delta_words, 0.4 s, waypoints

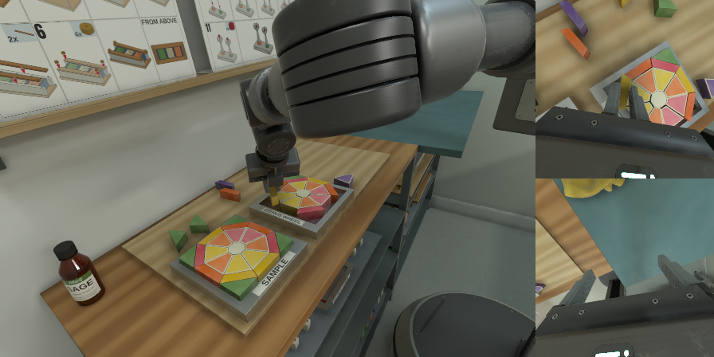R 485 146 1113, 0 100 0, 77 0 63, 110. L -21 344 596, -7 86 51, 99 0 13, 16. Base. Camera 420, -5 47 88, 100 10 0

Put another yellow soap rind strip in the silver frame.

R right 0 L right 2 down 6 away 1 close 2 B500500500
